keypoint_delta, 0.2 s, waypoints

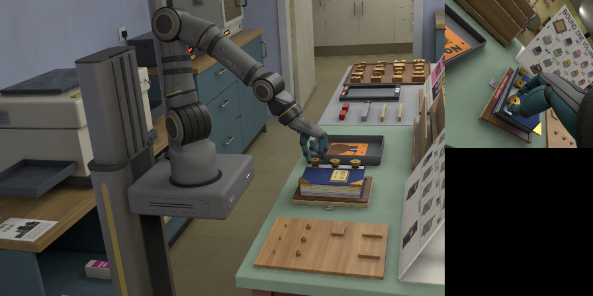R 183 514 1278, 0 100 1, 88 0 -48, 9, tips 13 25 105, 12 55 105, 6 38 53. Base. Camera 588, -3 34 94, 99 10 0

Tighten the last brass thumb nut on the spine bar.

R500501500523499506478499494t502514496i502485495m500499501 B500500500
